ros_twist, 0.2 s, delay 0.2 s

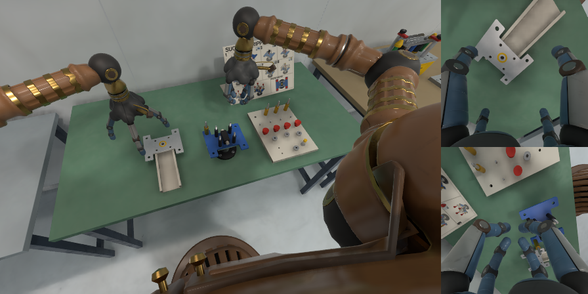R 648 -313 229, -1 1 -100, -31 95 1, 31, tips 0 -25 179, 25 1 179, 0 25 179, -25 0 179. L 679 113 162, 0 0 -100, -100 6 0, 195, tips 0 110 179, 110 0 179, 0 -110 179, -110 0 179. Camera 104 -27 770, 52 -20 -83, -35 -94 0

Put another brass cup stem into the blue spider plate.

right_twist: {linear: {x: 0.035, y: -0.218, z: -0.059}, angular: {x: -0.03, y: 0.00, z: 0.48}}
right_gripper: {position: 0.031}
right_thumb: {thumb_x: 0.000, thumb_y: 0.000, thumb_z: 0.000}
right_index: {index_x: 0.000, index_y: 0.000, index_z: 0.000}
right_middle: {middle_x: 0.000, middle_y: 0.000, middle_z: 0.000}
right_ring: {ring_x: 0.000, ring_y: 0.000, ring_z: 0.000}
left_twist: {linear: {x: 0.000, y: -0.003, z: 0.000}, angular: {x: 0.00, y: 0.00, z: 0.00}}
left_gripper: {position: 0.195}
left_thumb: {thumb_x: 0.000, thumb_y: 0.000, thumb_z: 0.000}
left_index: {index_x: 0.000, index_y: 0.000, index_z: 0.000}
left_middle: {middle_x: 0.000, middle_y: 0.000, middle_z: 0.000}
left_ring: {ring_x: 0.000, ring_y: 0.000, ring_z: 0.000}
